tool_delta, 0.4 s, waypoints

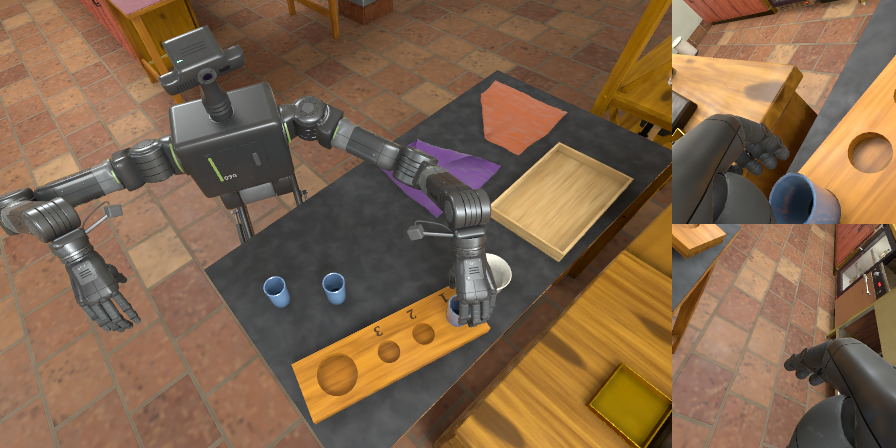R -539 714 338, 0 100 0, 50 0 -86, 96, tips 15 -12 123, 21 106 124, 4 106 125, -13 107 122, -28 104 102. L 186 778 327, 0 100 0, -11 0 99, 69, tips 15 -4 125, 21 -89 126, 4 -88 126, -12 -89 122, -28 -91 108. Base. Camera 892, -9 81 58, 99 10 0

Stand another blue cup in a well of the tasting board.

R500500500500500500500 L646557474499500479500t500500500i500500500m500500500r500500500l500500500 B500500500
